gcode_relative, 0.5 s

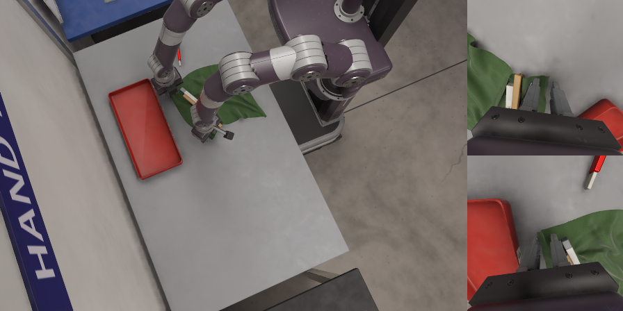R 527 -81 22, 1 0 -100, -99 -15 -1, 24. L 461 117 21, -1 0 -100, 87 49 -1, 24. Base. Camera 514 528 1462, -7 -21 -98, -93 38 -1

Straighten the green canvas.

T1 G91 G1 X-0.3 Y-0.1 Z-3.7
T2 G91 G1 X-0.3 Y-0.3 Z-4.3
